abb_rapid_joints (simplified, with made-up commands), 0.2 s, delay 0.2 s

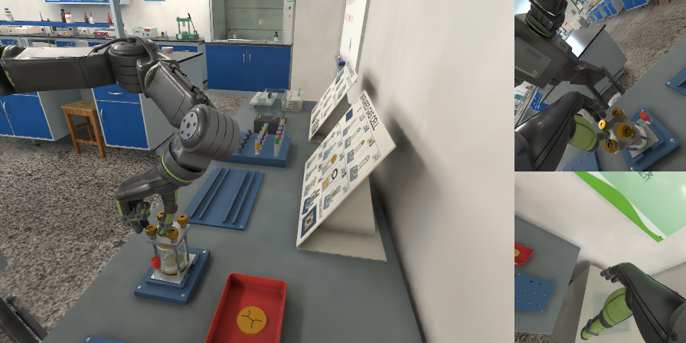R joints 117 37 -76 94 82 -98 56, 501 -149 423, 0 0 -100, 100 0 0, 96, tips 15 -12 123, 21 106 124, 4 106 125, -13 107 122, -28 104 102. L joints 94 37 -104 70 129 -108 -139, 446 233 132, -7 -12 -99, 98 15 -9, 23, tips 16 -29 124, 24 -67 125, 6 -67 125, -10 -41 62, -22 -40 56. Torso joints 448. Base. Camera 787 -55 467, -38 79 -48, 90 44 1
T_ROB_R: MoveAbsJ [116.7,36.7,-75.9,94.4,82.3,-98.4,56.1], v10, fine, tool0;
T_ROB_R: g_MoveTo 96.0;
T_ROB_R: Set_thumb [14.9,-12.0,123.1];
T_ROB_R: Set_index [21.1,105.6,124.2];
T_ROB_R: Set_middle [3.9,106.3,125.3];
T_ROB_R: Set_ring [-12.5,106.7,121.6];
T_ROB_R: Set_little [-28.1,104.4,102.2];
T_ROB_L: MoveAbsJ [93.7,36.8,-104.1,69.6,128.8,-108.1,-138.8], v10, fine, tool0;
T_ROB_L: g_MoveTo 22.7;
T_ROB_L: Set_thumb [15.5,-28.9,124.0];
T_ROB_L: Set_index [23.6,-66.6,125.4];
T_ROB_L: Set_middle [6.2,-66.8,125.1];
T_ROB_L: Set_ring [-9.8,-40.8,61.6];
T_ROB_L: Set_little [-21.5,-39.6,55.8];
Set_torso [448.3];
Set_base [0.0,0.0,0.0];

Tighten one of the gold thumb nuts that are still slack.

T_ROB_R: MoveAbsJ [116.7,36.7,-75.9,94.4,82.3,-98.5,56.1], v10, fine, tool0;
T_ROB_L: MoveAbsJ [94.1,41.6,-102.0,71.8,132.8,-103.1,-126.9], v100, fine, tool0;
T_ROB_L: g_MoveTo 26.6;
T_ROB_L: Set_thumb [14.5,-25.0,123.9];
T_ROB_L: Set_index [23.4,-66.2,125.4];
T_ROB_L: Set_middle [5.9,-67.1,125.4];
T_ROB_L: Set_ring [-9.8,-41.0,64.3];
T_ROB_L: Set_little [-21.7,-39.8,58.0];
Set_base [0.0,-0.1,0.0];
